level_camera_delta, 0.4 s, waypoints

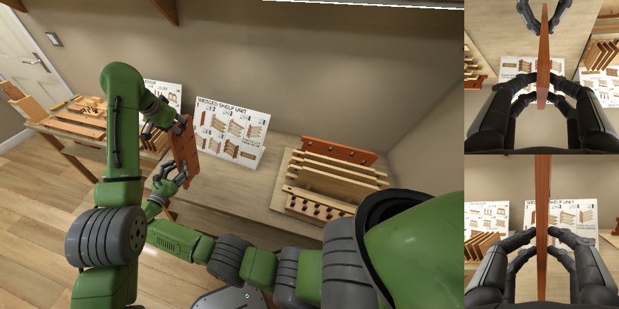R -214 557 445, 28 -1 96, 96 0 -28, 14, tips 19 -13 146, 18 17 147, -18 16 146, -18 -14 146. L -193 398 479, 17 88 44, -92 -1 38, 9, tips 18 14 146, 18 -11 146, -18 -12 146, -18 13 146. Base. Head -18 48. Camera 1545, 0 74 67, 100 0 0

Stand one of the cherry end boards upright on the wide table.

R501500500500500500514t500492500i500507499m500506500r500492500 L500499500500500500491t500473485i500536476m500537476r500461475 B500500500
